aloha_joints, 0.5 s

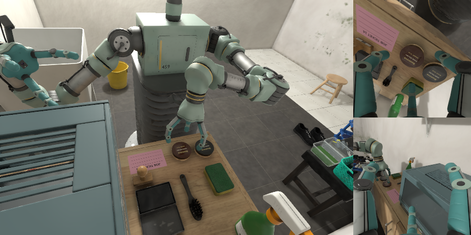R joints 16 48 63 118 -102 117 -124, 331 -415 305, 70 72 -7, 67 -68 -31, 142, tips 0 -82 147, 71 41 147, -71 41 147. L joints 84 9 -77 113 118 -121 113, 419 -60 75, 19 -14 -97, -84 48 -24, 105, tips 0 61 146, 53 -30 147, -52 -30 147. Torso joints 246. Camera 787 -275 562, -66 31 -68, 33 94 11
[1.466, 0.159, -1.338, 1.980, 2.056, -2.112, 1.969, 0.74, 0.000, 0.061, 0.146, 0.053, -0.030, 0.147, -0.052, -0.030, 0.147, 0.274, 0.838, 1.094, 2.064, -1.775, 2.037, -2.169, 1.00, 0.000, -0.082, 0.147, 0.071, 0.041, 0.147, -0.071, 0.041, 0.147, 0.246]

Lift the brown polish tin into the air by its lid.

[1.469, 0.091, -1.386, 1.764, 2.180, -2.135, 1.865, 0.67, 0.000, 0.056, 0.147, 0.047, -0.028, 0.147, -0.048, -0.028, 0.147, 0.273, 0.839, 1.094, 2.063, -1.775, 2.037, -2.170, 1.00, 0.000, -0.082, 0.147, 0.071, 0.041, 0.147, -0.071, 0.041, 0.147, 0.246]
